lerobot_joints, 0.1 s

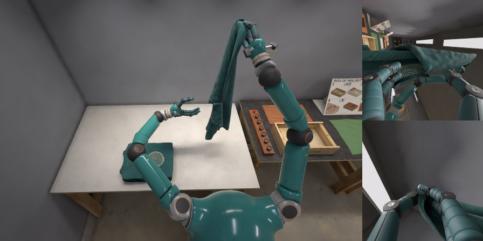R joints 160 45 -65 57 44 -45 -139, 576 -33 895, 86 27 42, 45 -3 -89, 0, tips 0 -7 145, 12 -1 145, -12 5 147. L joints 122 73 -105 75 -130 -72 69, 603 139 441, 5 -92 38, -1 38 92, 85, tips 0 50 146, 12 -52 147, -12 -52 147. Torso joints 406. Base. Camera -168 229 1201, 65 -1 -76, -2 -100 -1
{"right_j1.pos": 160.0, "right_j2.pos": 45.5, "right_j3.pos": -64.6, "right_j4.pos": 56.5, "right_j5.pos": 44.0, "right_j6.pos": -45.5, "right_j7.pos": -138.9, "right_grip.pos": 0, "right_thumb_x.pos": 0.0, "right_thumb_y.pos": -7.0, "right_thumb_z.pos": 145.0, "right_index_x.pos": 11.5, "right_index_y.pos": -1.1, "right_index_z.pos": 145.3, "right_middle_x.pos": -11.5, "right_middle_y.pos": 5.3, "right_middle_z.pos": 147.3, "left_j1.pos": 122.5, "left_j2.pos": 73.0, "left_j3.pos": -105.1, "left_j4.pos": 74.8, "left_j5.pos": -129.7, "left_j6.pos": -71.8, "left_j7.pos": 68.8, "left_grip.pos": 67, "left_thumb_x.pos": 0.0, "left_thumb_y.pos": 50.4, "left_thumb_z.pos": 145.7, "left_index_x.pos": 11.5, "left_index_y.pos": -51.8, "left_index_z.pos": 146.8, "left_middle_x.pos": -11.5, "left_middle_y.pos": -51.6, "left_middle_z.pos": 147.0, "t1.pos": 406.0, "forward.pos": 0.0, "left.pos": 0.0, "turn_left.pos": 0.0}

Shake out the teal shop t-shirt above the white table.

{"right_j1.pos": 160.1, "right_j2.pos": 45.5, "right_j3.pos": -64.6, "right_j4.pos": 56.5, "right_j5.pos": 43.9, "right_j6.pos": -45.4, "right_j7.pos": -138.9, "right_grip.pos": 0, "right_thumb_x.pos": 0.0, "right_thumb_y.pos": 24.2, "right_thumb_z.pos": 123.9, "right_index_x.pos": 11.5, "right_index_y.pos": -22.9, "right_index_z.pos": 131.0, "right_middle_x.pos": -11.5, "right_middle_y.pos": -23.0, "right_middle_z.pos": 131.4, "left_j1.pos": 118.3, "left_j2.pos": 69.3, "left_j3.pos": -101.1, "left_j4.pos": 76.2, "left_j5.pos": -123.8, "left_j6.pos": -74.1, "left_j7.pos": 64.1, "left_grip.pos": 56, "left_thumb_x.pos": 0.0, "left_thumb_y.pos": 45.2, "left_thumb_z.pos": 145.6, "left_index_x.pos": 11.5, "left_index_y.pos": -41.1, "left_index_z.pos": 146.8, "left_middle_x.pos": -11.5, "left_middle_y.pos": -40.9, "left_middle_z.pos": 147.0, "t1.pos": 406.0, "forward.pos": 0.0, "left.pos": 0.0, "turn_left.pos": 0.0}
